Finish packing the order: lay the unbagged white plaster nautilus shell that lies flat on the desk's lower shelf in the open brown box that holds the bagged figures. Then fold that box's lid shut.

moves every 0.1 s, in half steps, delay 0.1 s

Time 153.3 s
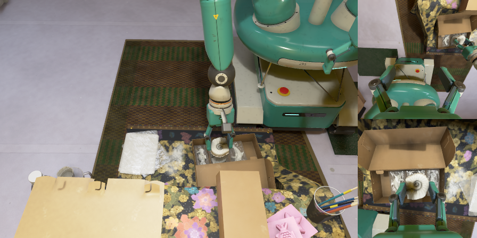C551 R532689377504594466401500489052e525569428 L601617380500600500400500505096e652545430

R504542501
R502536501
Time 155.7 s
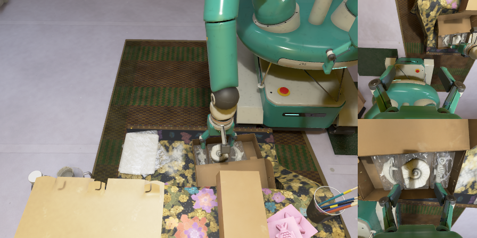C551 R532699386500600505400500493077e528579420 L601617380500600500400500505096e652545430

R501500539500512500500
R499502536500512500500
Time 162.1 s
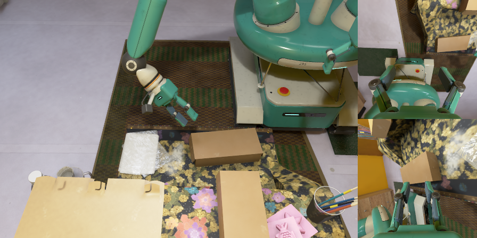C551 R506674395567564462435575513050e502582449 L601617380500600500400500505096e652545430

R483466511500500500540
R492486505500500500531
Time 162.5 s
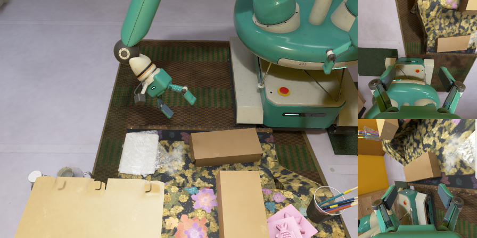C551 R504669397566564462435575513095e502579451 L601617380500600500400500505096e652545430

hold
hold
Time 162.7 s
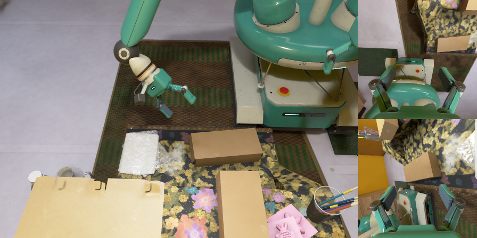C551 R504669396567564462435575513095e502579451 L601617380500600500400500505096e652545430

hold
hold
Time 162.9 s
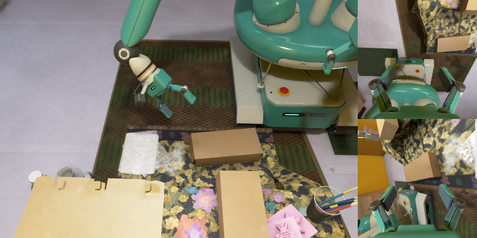C551 R504669396567564462435575513095e502579451 L601617380500600500400500505096e652545430

hold
hold
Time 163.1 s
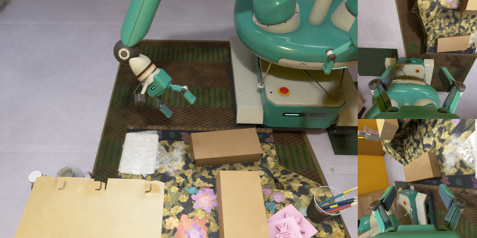C551 R504669396567564462435575513095e502579451 L601617380500600500400500505096e652545430

hold
hold
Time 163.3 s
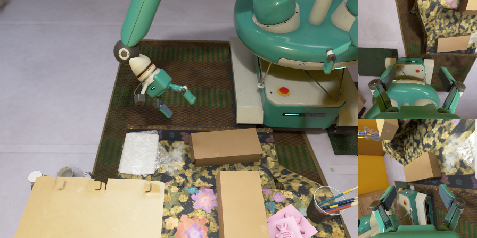C551 R504669396567564462435575513095e502579451 L601617380500600500400500505096e652545430

done
